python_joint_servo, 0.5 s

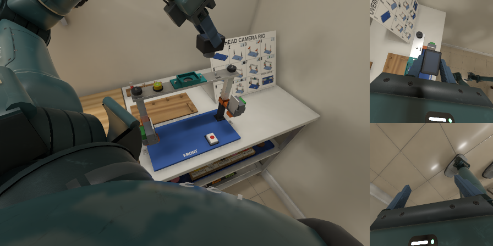R joints 17 39 -108 55 -158 15 -138, 137 -355 429, 0 -1 -100, -66 75 -1, 110. L joints 133 79 -98 124 -78 78 25, 414 275 1193, 57 -27 -78, -41 -91 1, 41. Torso joints 401. Base. Head 43 49. Camera 87 53 1326, 48 45 -75, 68 -73 0
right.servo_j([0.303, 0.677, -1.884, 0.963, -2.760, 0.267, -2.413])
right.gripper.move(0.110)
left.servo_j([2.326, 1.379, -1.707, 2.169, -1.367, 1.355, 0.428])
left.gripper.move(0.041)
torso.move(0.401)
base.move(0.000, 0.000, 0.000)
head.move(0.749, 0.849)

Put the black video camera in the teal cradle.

right.servo_j([0.307, 0.675, -1.890, 0.959, -2.752, 0.264, -2.415])
left.servo_j([2.325, 1.375, -1.709, 2.166, -1.368, 1.354, 0.428])
left.gripper.move(0.031)
base.move(-0.091, 0.040, -0.003)
